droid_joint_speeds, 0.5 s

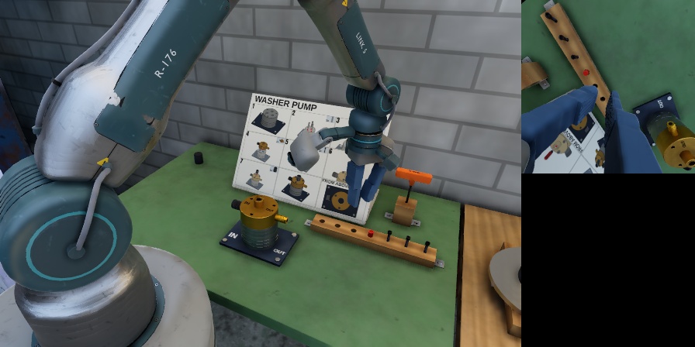R joints 28 37 103 1 40 -72, 515 -259 144, 0 1 -100, -68 73 1, 17. Torso joints 253. Base. Camera -146 -342 601, 77 37 -52, 43 -90 -2

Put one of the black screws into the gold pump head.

[0.17, 0.38, -0.44, -0.01, 0.06, -0.60, 0.81, 0.000, 0.000, 0.000, 0.000]
